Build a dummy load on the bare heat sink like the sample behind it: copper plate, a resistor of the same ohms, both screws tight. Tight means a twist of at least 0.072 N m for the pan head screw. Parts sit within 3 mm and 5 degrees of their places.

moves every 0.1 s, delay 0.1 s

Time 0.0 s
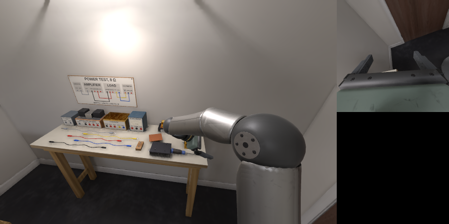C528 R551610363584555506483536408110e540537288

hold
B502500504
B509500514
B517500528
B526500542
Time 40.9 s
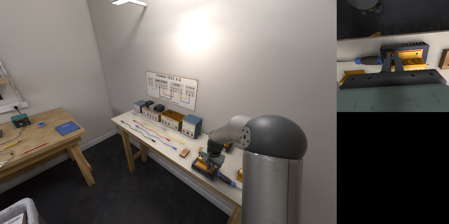C528 R557657364500600500423500563008e549541294

hold
R499501500
R499501500500500500510
hold
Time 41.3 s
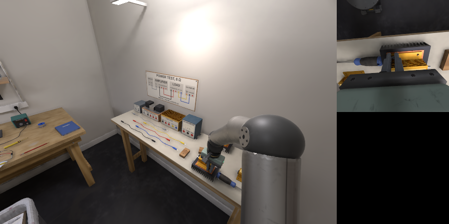C528 R557658364500600500423500563017e549541295

hold
hold
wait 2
R500493500
R500485500
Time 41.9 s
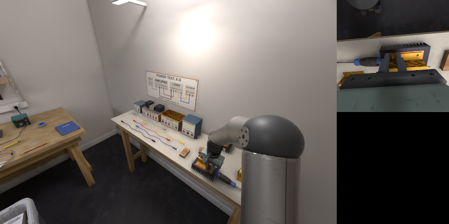C528 R556658364500600500423500563018e549541294

R501475500500499500500
R502470500500496500534
R505472498500489500500
R509479498500481500500
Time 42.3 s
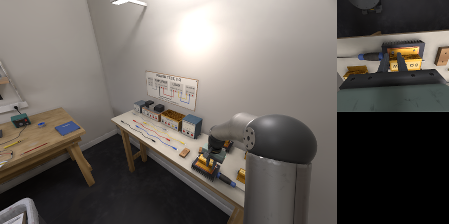C528 R557647364500600500420500559050e549537288

R513489497499470500500
R516498496499460500500
R519503496500455500500
R521505496500452500500
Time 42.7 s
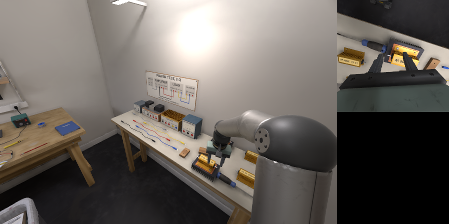C528 R563643363500600500401500514052e553537286

R521507495500451500500
R520508495500452500500
R517510496500459500500
R514513497500467500500
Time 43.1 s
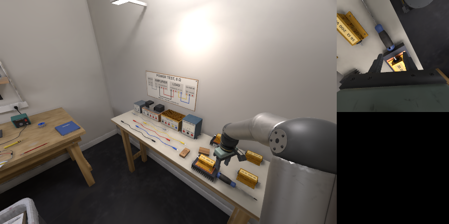C528 R571645361500600500413500451052e559538286

R509515498500479500500
R504516499500489500500
R501513500
R500508500
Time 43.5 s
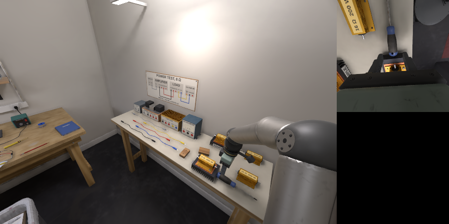C528 R575652360500600500435500424052e564540288

R500504500
hold
hold
hold
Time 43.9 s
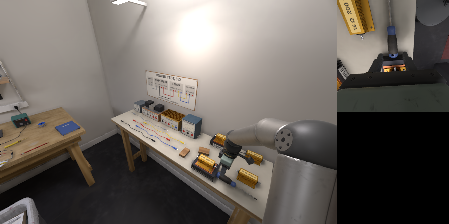C528 R576654360500600500435500424052e564541289

R500506500
R499514500
R499522500500501500500
R499526500
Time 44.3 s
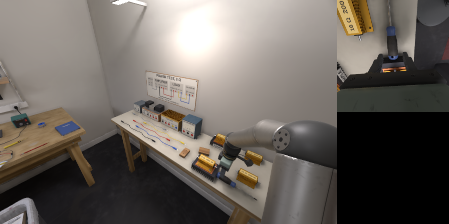C528 R575660360500600500434500424052e565542292

R500525500
R500520500
R500513500
R500508500
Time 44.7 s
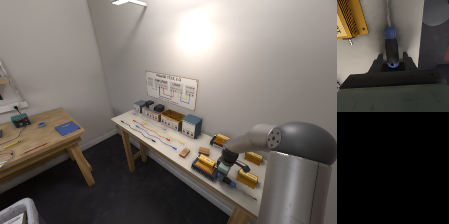C528 R575668360500600500434500425052e567546296

R500504500
hold
hold
R500499500500500500497
hold
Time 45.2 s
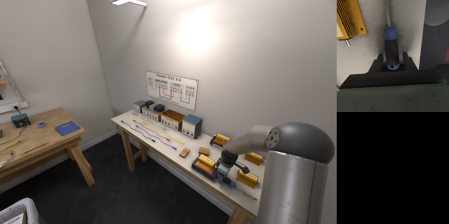C528 R575670360500600500434500425052e567546297

R500500500500500500497
hold
R500500500500500500497
hold
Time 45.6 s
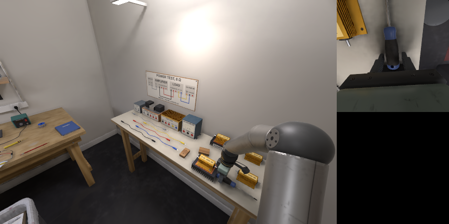C528 R575669360500600500434500425043e567546297

R500500500500500500497
hold
R500500500500500500497
hold
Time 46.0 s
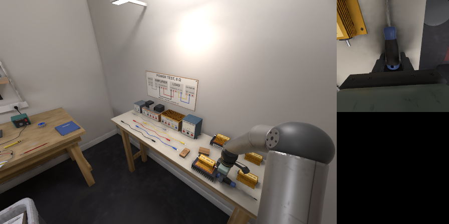C528 R575669360500600500434500425037e567546297

R500500500500500500497
hold
R500500500500500500497
hold
R500499500500500500497
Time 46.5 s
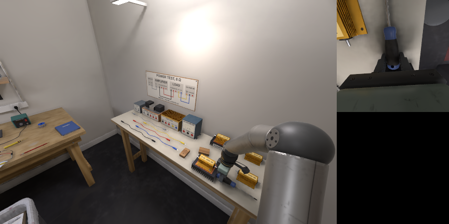C528 R575669360500600500434500425033e567546297

R501492499503500503500
R502483498507500507497
R503470498512500514500
R501459499516500519497
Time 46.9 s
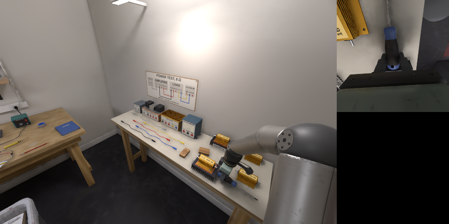C528 R575664360492599507434500425033e569544292

R501454499519500522500
R499455500520500523500
R500458500520500523500
R501461499521500524500
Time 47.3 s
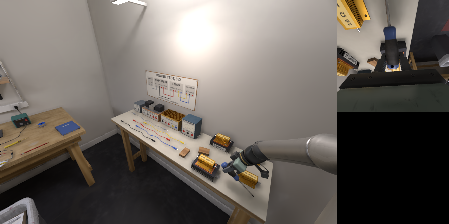C528 R576645359462586534434500425033e581540272

R503465498521500524500
R504469498522500524500
R504475497522500524500
R506480495521500525500
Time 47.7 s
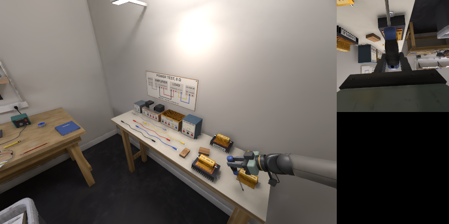C528 R577630358434548558434500425033e603550251

R507487494521499524500
R507493494521500522500
R506499495517500519500
R506502495514500516500
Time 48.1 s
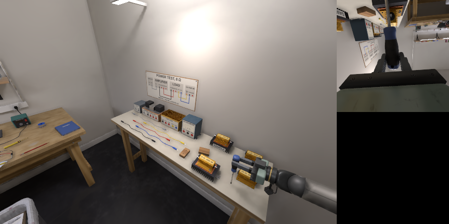C528 R580626356425505566434500425033e623575240

R504504496510500511500
R503503497505500507500
R502504498500500501500
R502505498496500496500
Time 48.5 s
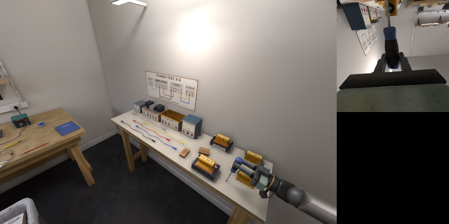C528 R582627354425490566434501425033e629586238

R504507496491500491500
R507508495486500486500
R508510493483500481500
R509511493481500478500
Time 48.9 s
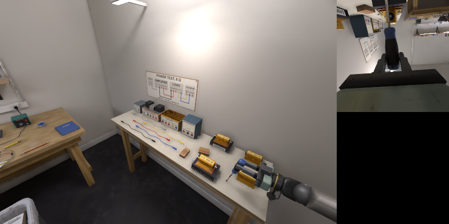C528 R585629352426515565434500425032e620569239

R508510493480500478497
R507508493480500478500
R506507494480500478500
R506506495480500478497
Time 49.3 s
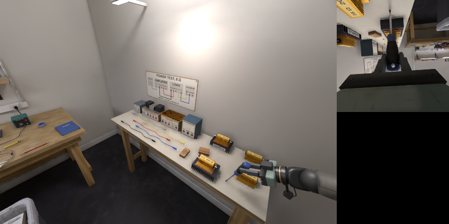C528 R588632349437554555434501425032e601548247

R506505495480500478497
R504504496480500479500
R503503497482500481500
R503502498485500483500
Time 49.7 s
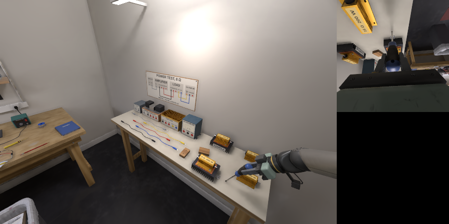C528 R590633347458584535435499424032e582536257

R502502499490501487500
R501501500494501491500
R501501500496500495500
hold
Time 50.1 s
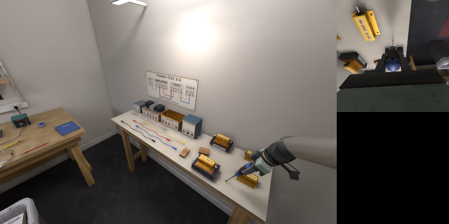C528 R591633347470592526434500425032e575534260

hold
R500501500500500500497
R500500500500500500490
R500495500500500500490
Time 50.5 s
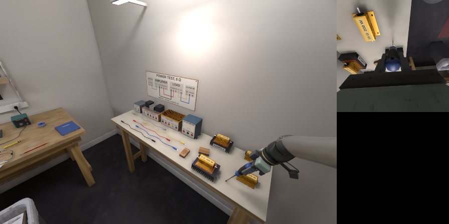C528 R591633347470592526434500425031e575534260

R500486500500500500490
R500474500
R499464500
R498460501500498499500
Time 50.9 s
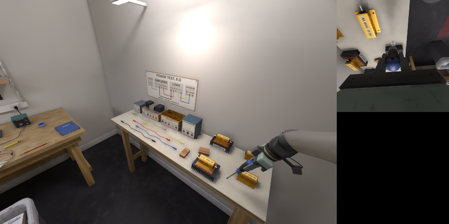C528 R591623347471592526434500425031e570532258

R497462502501494498500
R492468504502486495500
R487475507504478491500
R481483510505467488500
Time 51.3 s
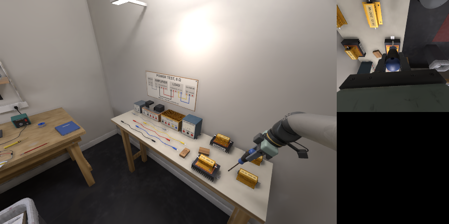C528 R587609348474594523451507413031e563530257

R476490512505458485500
R474495514504454484500
R473497515504451485500
R473498515502450487500
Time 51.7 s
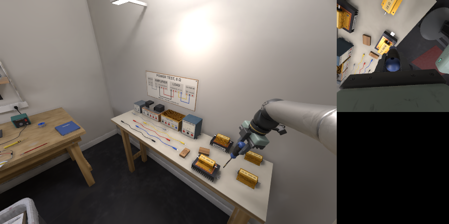C528 R576606354483598514520517404031e563530260

R473498515501450488500e514507515
R472498515500450489500e517508518
R474499514499451491500e516510522
R477502514498456493500
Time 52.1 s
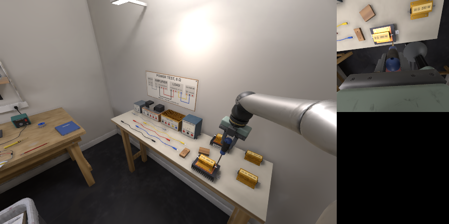C528 R564605360493600504583508446031e569534268

R481506512497463494500
R486510509498472496500
R490514507498480498500
R496515503499489499500
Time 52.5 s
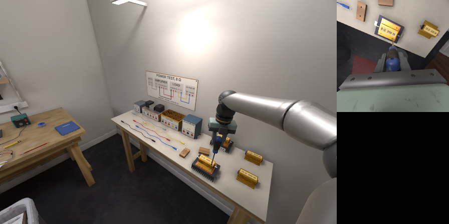C528 R558609365499600499599501488031e573538277

R499514502500496499500
R500510501
R500507501
hold
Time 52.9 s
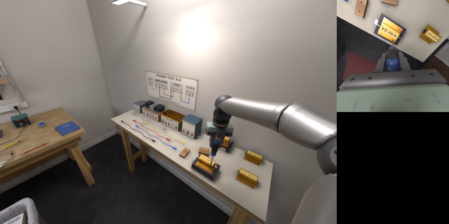C528 R557614365500600499600500491031e574539279

hold
R500500500
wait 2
R500502499
R500505499
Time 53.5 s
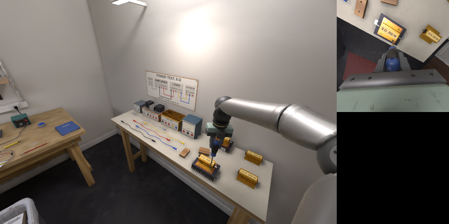C528 R557615365500600499600500491031e575539279

R500505500
R500505500
R500505500
R500505500499502500500
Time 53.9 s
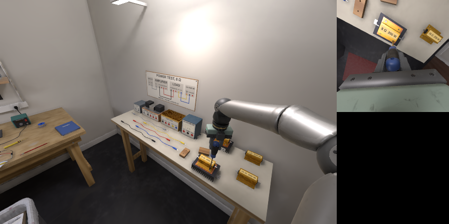C528 R557617365500600499600500491031e575540279

R500503500500522500500
R501503500500546500500
R501503499500557500500
R501503499500559500500
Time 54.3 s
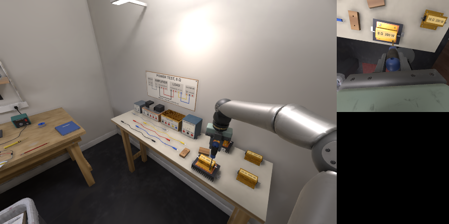C528 R558617365498600499580500440031e570538279

R501503499500560499500
R501503499500560499500
R501503499499560500500
R501503499500560500500
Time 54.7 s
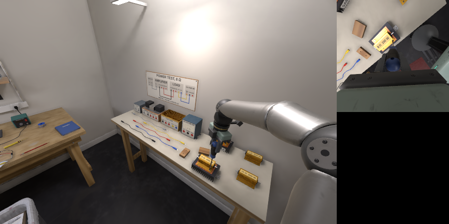C528 R558617365498600500514501401031e564535277

R500503499499560499500
R500503499499560499500
R500503499499560500500
R500503498500560500500e494498500
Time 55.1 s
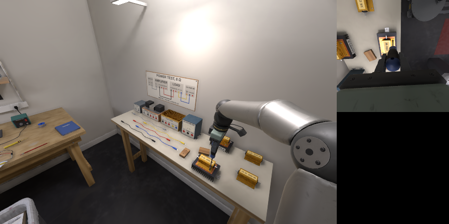C528 R558617365499600502423500436031e557533277

R500503499499559500500
R500503499499560500500
R499502499499560500500
R499502499499559500500
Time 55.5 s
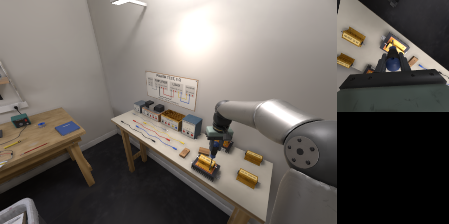C528 R557618364501600503402500521031e554533276

R500502500499560501500
R500502500499560501500
R499502500499560500500
R499502500500559500500
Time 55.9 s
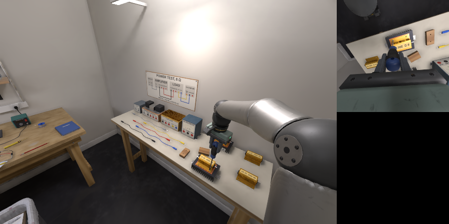C528 R557618365502600501455500589031e551533278

R500502500500560501500
R500502500500560501500
R500502501499559500500
R500502501500559500500
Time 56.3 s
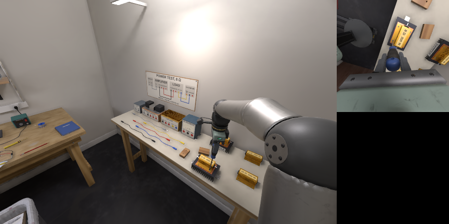C528 R557618365502600500532500595031e549533278

R501502501500560501500
R501502500500558500500e499501502
R500502500500542500500
R501502500500523500500
